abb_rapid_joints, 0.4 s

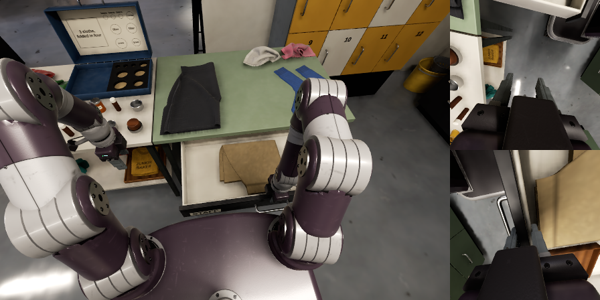R joints 16 33 48 116 -2 -19 -104, 260 -244 77, 3 0 -100, 100 0 3, 28. L joints 18 22 15 110 0 32 -107, 406 297 264, 1 0 -100, -100 -1 -1, 50. Torso joints 694. Base. Head -8 58. Camera 10 -10 883, 52 -7 -85, -14 -99 0
T_ROB_R: MoveAbsJ [16.0,32.7,48.3,116.5,-1.6,-19.0,-104.5], vmax, fine, tool0;
T_ROB_R: g_MoveTo 27.9;
T_ROB_L: MoveAbsJ [17.5,22.2,15.0,110.0,0.1,32.2,-107.2], vmax, fine, tool0;
T_ROB_L: g_MoveTo 49.7;
Set_torso [694.2];
Set_base [0.0,0.0,0.0];
Set_head [-8.1,58.0];

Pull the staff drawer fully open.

T_ROB_R: MoveAbsJ [16.7,32.6,49.1,117.4,-0.4,-19.4,-106.4], vmax, fine, tool0;
T_ROB_R: g_MoveTo 17.9;
Set_base [0.2,-0.1,0.0];
